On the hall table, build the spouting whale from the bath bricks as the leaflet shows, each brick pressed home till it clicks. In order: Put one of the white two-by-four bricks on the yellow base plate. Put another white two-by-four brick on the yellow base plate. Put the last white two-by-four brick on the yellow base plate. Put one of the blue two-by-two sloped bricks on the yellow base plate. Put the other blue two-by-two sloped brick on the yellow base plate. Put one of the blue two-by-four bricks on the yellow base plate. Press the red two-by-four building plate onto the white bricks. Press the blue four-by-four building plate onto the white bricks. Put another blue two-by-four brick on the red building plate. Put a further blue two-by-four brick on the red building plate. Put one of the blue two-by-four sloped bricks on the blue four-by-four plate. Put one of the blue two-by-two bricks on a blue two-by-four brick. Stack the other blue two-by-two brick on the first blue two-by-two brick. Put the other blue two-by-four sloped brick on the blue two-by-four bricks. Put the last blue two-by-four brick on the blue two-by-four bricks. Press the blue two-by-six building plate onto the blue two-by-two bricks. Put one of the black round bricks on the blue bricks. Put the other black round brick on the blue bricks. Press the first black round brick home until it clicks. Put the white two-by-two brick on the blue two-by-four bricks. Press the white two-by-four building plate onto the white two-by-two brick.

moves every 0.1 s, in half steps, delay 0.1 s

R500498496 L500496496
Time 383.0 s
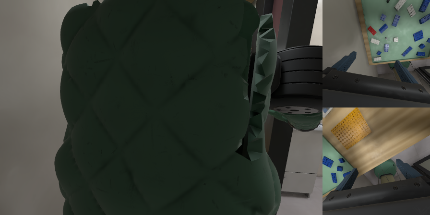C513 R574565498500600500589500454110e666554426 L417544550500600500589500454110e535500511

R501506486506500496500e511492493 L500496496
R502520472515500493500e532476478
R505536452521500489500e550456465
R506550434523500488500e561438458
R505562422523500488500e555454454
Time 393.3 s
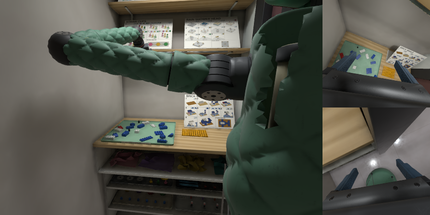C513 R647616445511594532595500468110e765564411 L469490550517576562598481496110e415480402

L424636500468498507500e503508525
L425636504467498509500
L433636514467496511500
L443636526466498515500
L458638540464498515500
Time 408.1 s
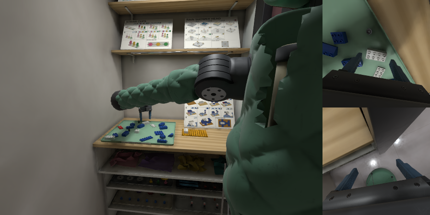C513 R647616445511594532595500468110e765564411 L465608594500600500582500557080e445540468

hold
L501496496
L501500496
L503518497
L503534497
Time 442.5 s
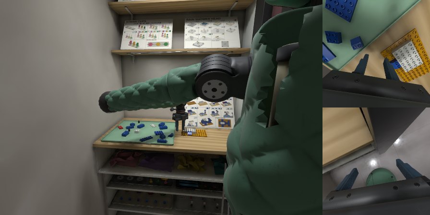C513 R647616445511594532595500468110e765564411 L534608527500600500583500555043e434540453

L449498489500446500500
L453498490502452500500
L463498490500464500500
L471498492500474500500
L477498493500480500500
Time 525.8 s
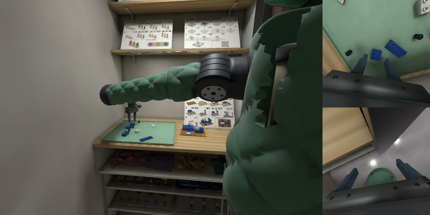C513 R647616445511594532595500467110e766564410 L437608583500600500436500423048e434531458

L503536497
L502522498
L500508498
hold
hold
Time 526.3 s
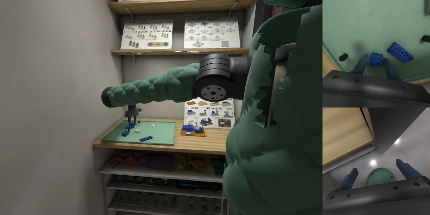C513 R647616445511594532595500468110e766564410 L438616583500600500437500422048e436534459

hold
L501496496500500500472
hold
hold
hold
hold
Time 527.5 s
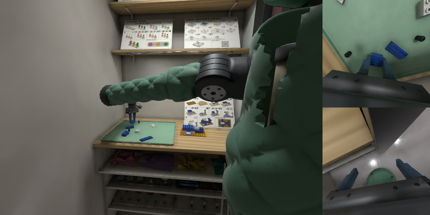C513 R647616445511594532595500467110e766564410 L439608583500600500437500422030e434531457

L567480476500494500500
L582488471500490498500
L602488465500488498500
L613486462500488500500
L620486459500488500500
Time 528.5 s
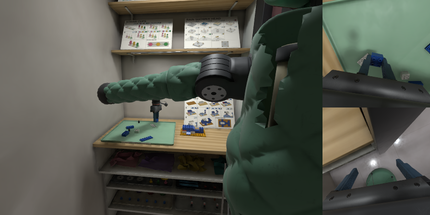C513 R647616445511594532595500468110e765564411 L493602566499600501454500411030e432529455

L620488459498488498500
L622486460500488500500
L620488459500488500500
L617490461500488500500e545538545
L617494461500486500500
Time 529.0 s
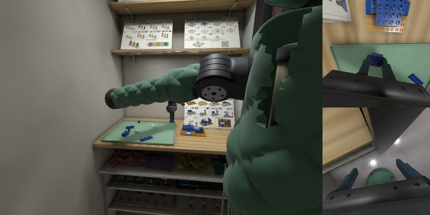C513 R647616445511594532595500468110e765564411 L526599556500600500465500406030e439537462

L620496459500486500500
L622498458498488500500
L615496460498488500500
L609496463500488500500
L598496466500490498500
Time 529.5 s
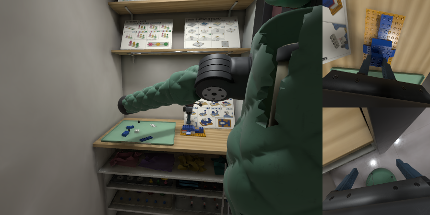C513 R647616445511594532595500467110e765564411 L558599547500600500477500403030e452548474

L580496473500494498500
L564496477500494500500
L548496480
L536500485500498500500
L521510490
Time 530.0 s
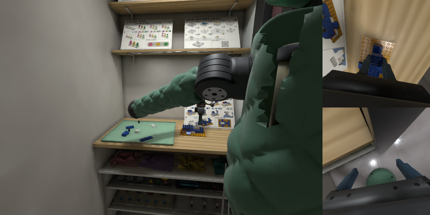C513 R647616445511594532595500468110e765564411 L576599541500600500483500402030e465556481

L512516494e515508507
L505512497
hold
hold
L501496496
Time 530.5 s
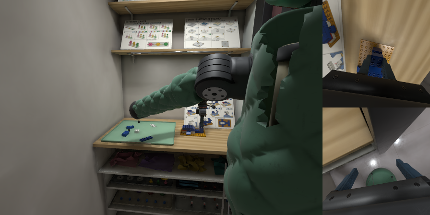C513 R647616445511594532595500467110e765564411 L578602540500600500483500401030e466557482

hold
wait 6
L500504498
L500512498
L503512497
L505508495
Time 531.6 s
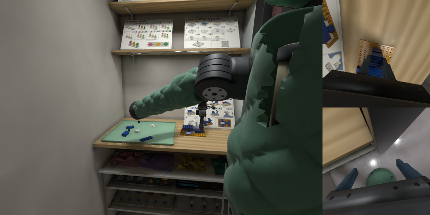C513 R647616445511594532595500467110e765564411 L578604540500600500483500401030e466558482

L501502496
L497498497
L498498500
L504498501
L505498497
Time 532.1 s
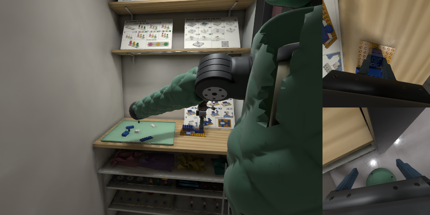C513 R647616445511594532595500467110e765564411 L578605540500600500483500401030e466558482

L502498492
L499506494
L499514496
L499514496
hold
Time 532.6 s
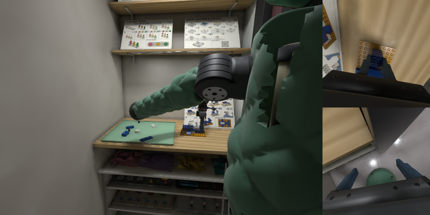C513 R647616445511594532595500467110e765564411 L578606540500600500483500401030e466559481

L500504498
L500498500
hold
hold
L500496498
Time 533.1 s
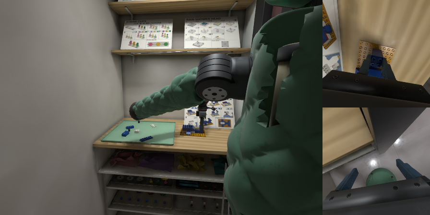C513 R647616445511594532595500468110e765564411 L578606540500600500483500401030e467559482

hold
L500496498502500500540
L502496498502500500540
L503496497500500500540
L501496496500500500522
hold
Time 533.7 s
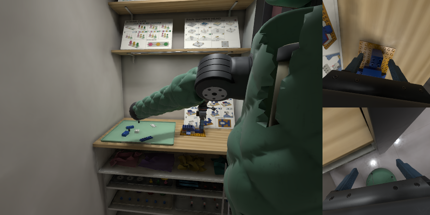C513 R647616445511594532595500468110e765564411 L578606540500600500483500401080e467559482

hold
L500494498
L498472500
L494452501
L477456501500504500500
L458472505500508500500
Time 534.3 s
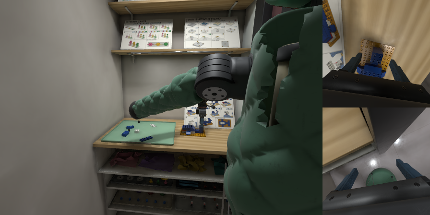C513 R647616445511594532595500468110e765564411 L577601541500600500483500401080e466557482

L434486510500512500500
L415494514500516500500
L398500518500520500500
L387502522500522500500
L380504522500522500500
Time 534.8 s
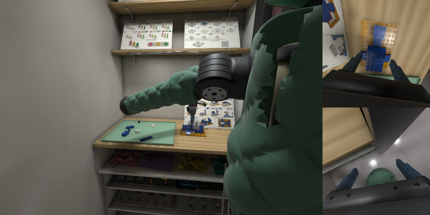C513 R647616445511594532595500468110e765564411 L558598544500600500470500405080e452548474

L378506522500522500500
L382506523500522500500
L378506522502524502500
L380506523502522500500
L378506522500522500500
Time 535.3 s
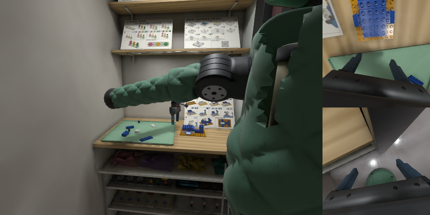C513 R647616445511594532595500467110e765564411 L525601550500600500450500413080e437535460

L383506521500522500500
L378506522502524502500
L380506523502524500500
L378506522500522500500
L378506522500522500500
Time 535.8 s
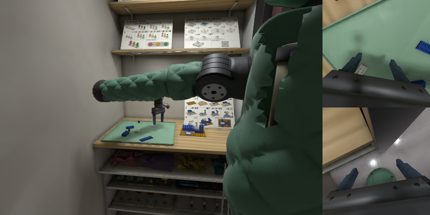C513 R647616445511594532595500467110e765564411 L492603557500600500433500426080e428524449

L382504523502522500500
L383506521502522502500
L383506521500522502500
L391504521500520500500
L404504518502518500500
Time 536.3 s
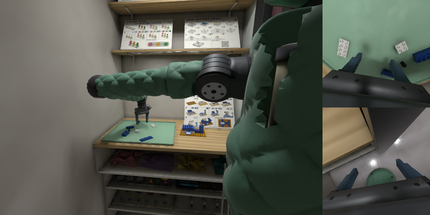C513 R647616445511594532595500467110e766564410 L458606563500600500419500442080e425519444

L421504513502514502500
L432502510502510502500
L454500506500508500500
L468498505e510512519
L481496502e509514514
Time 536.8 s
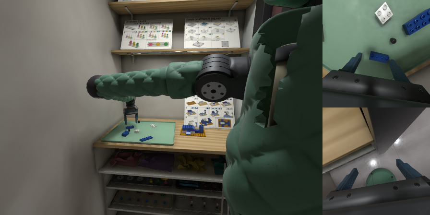C513 R647616445511594532595500468110e766564410 L438608566500600500412500452080e425519444

L490494500502500502500e508514512
L497498495
L500496498
hold
hold
L500516498
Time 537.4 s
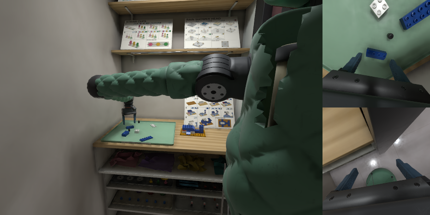C513 R647616445511594532595500468110e766564410 L434608567500600500412500453080e425519445

L500536498
L502536498
L500522498
L501508496
hold
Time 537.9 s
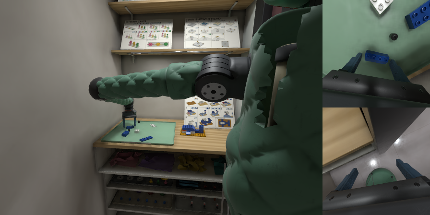C513 R647616445511594532595500468110e766564410 L434616568500600500412500453080e426522446

hold
hold
L500496498500500500472
hold
hold
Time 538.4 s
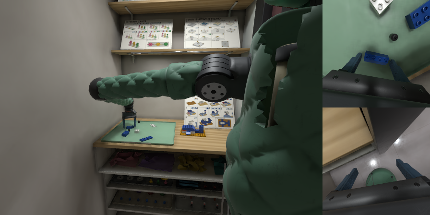C513 R647616445511594532595500467110e766564410 L434616567500600500412500453080e426522446

hold
hold
hold
L503490497
L505466497
L509442496
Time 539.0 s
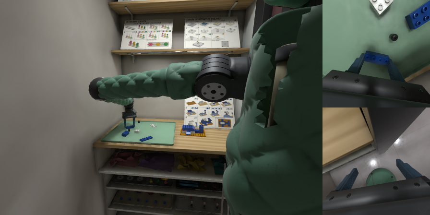C513 R647616445511594532595500467110e766564410 L435615567500600500412500453062e426522446

L522444493500494500500
L541464489500490500500
L565480484500486500500
L582488481500480500500
L599488477500476500500
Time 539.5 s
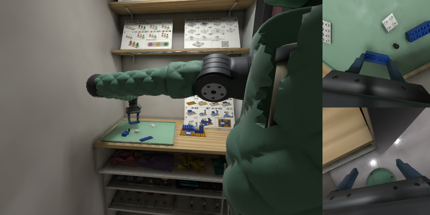C513 R647616445511594532595500467110e766564410 L446605565499600500416500445062e425518444

L610488475500474498500
L614486474500472498500
L615486472500472500500
L617488473500472500500
L616488475500472498500
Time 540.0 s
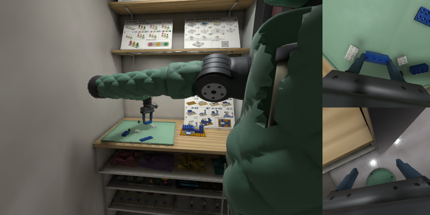C513 R647616445511594532595500468110e766564410 L476603559499600500433500426062e426519445

L616488475498472498500e525534536
L619488473498472500500
L616486475500474500500
L619488473500474500500
L617486473500472500500
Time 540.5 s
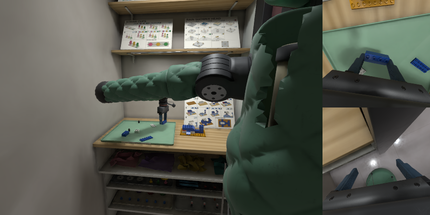C513 R647616445511594532595500467110e765564411 L508601554500600500454500411062e431527453

L615488472500472500500
L608492475500474500500
L595496478500478500500
L580496481500484498500e542536540
L567496484500488498500e537528535
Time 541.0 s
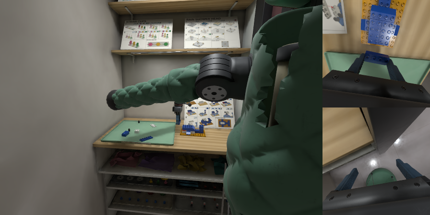C513 R647616445511594532595500468110e765564411 L536599548500600500476500403062e440539463

L548496488500492500500
L535498489500494500500
L522502493
L511504496
L503502497
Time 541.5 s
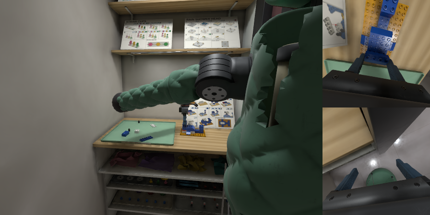C513 R647616445511594532595500468110e765564411 L546600546500600500482500402062e446543469

hold
hold
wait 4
L498504500500498500500
L498512500
L500514498
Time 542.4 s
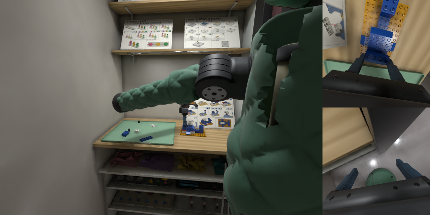C513 R647616445511594532595500467110e765564411 L546601546500600500482500402062e446544469

L505508497
L501502496
L497498495
L498498498
L504496501
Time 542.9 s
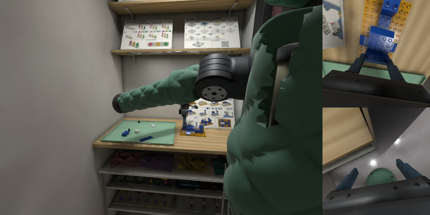C513 R647616445511594532595500468110e765564411 L546604546500600500483500402062e446544468

L505496497
L502500492
L500510492
L499522494
L499526494
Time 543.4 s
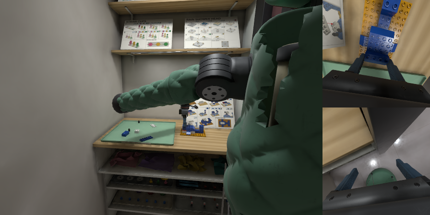C513 R647616445511594532595500467110e765564411 L546604546500600500483500401062e446544468

hold
L501510496
L500500498
L500498500
L500496498
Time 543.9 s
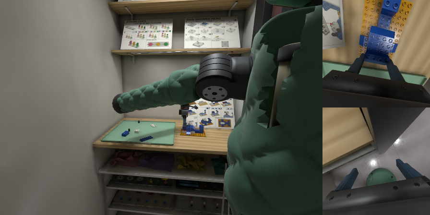C513 R647616445511594532595500467110e765564411 L546604546500600500483500401062e446545468

hold
hold
hold
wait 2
L500496498500500502518
hold
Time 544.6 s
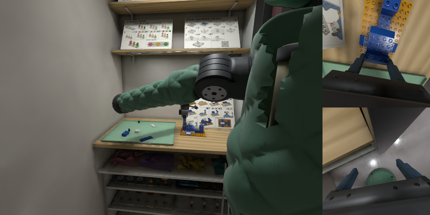C513 R647616445511594532595500467110e765564411 L546604546500600500483500401062e446545468

hold
hold
L501490496
L498468498
L491450496
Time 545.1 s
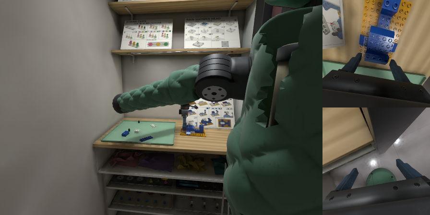C513 R647616445511594532595500467110e765564411 L546603546500600500483500401080e446545468

L473458494
L453476492
L433490489500502500500
L415496487
L399502486500502500500
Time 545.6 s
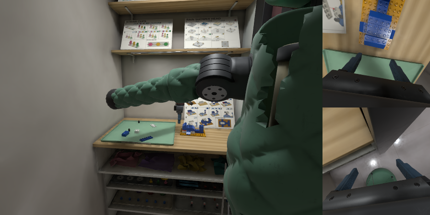C513 R647616445511594532595500468110e765564411 L534596544499600500482500402080e440537463

L391504484500502500500
L383508482500502500500
L387510483500502500500
L385510485500502500500
L385510485500504500500
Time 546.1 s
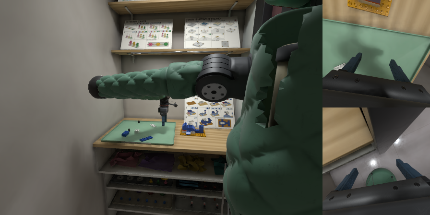C513 R647616445511594532595500467110e765564411 L503599540500600500480500402080e426520446

L385510483
L385512483500502500500
L383512484
L385510485500502500500
L387510483e490468469
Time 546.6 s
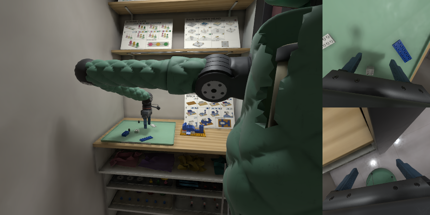C513 R647616445511594532595500467110e765564411 L472603536500600500478500402080e419501432

L385510483502502500500
L395508485502504500500
L409506486
L425506489
L439504490
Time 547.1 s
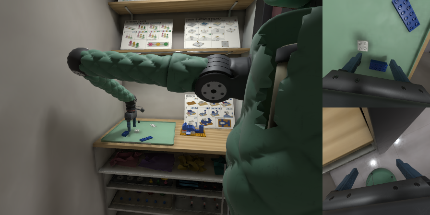C513 R647616445511594532595500467110e766564411 L443607532500600500476500403080e418491424

L459502491
L471500493
L482498496
L491498496
hold
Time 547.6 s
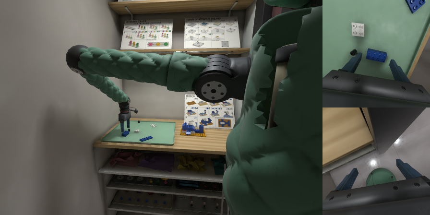C513 R647616445511594532595500467110e766564411 L434608531500600500476500403080e417488422

hold
L498516498
L497536497
L498536498
L500524498
